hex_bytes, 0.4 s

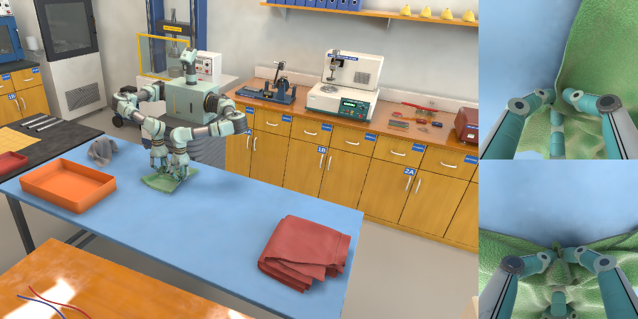R -357 922 1465, 5 100 -4, 86 -3 50, 11, tips 0 -9 145, 12 7 146, -15 9 145. L -247 921 1401, -2 100 1, -87 -1 -50, 13, tips 0 15 146, 9 -5 148, -15 -10 147. Base. Camera 940, 3 50 87, 100 -5 0

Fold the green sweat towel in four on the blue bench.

7FE8047FF800800800C528007FA80E8008008008008008007F1802802800800800FFF8007707B673887076D8B5865784800800800
